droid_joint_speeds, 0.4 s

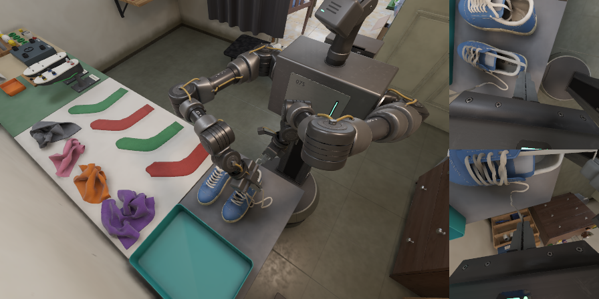R joints 89 18 -83 98 -69 20 76, 462 10 189, -26 49 -83, -96 -20 18, 2. L joints 110 -16 -105 134 -69 -20 151, 318 -54 140, 27 -23 -93, -96 -9 -26, 0. Torso joints 719. Base. Camera 767 147 920, -41 -39 -83, -65 76 -4

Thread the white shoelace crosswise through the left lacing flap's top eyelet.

[-0.14, 0.05, -0.01, -0.03, 0.03, -0.03, 0.12, 1.00, 0.00, 0.00, 0.00, 0.00, 0.00, 0.00, 0.00, 1.00, 0.000, 0.000, 0.000, 0.000]
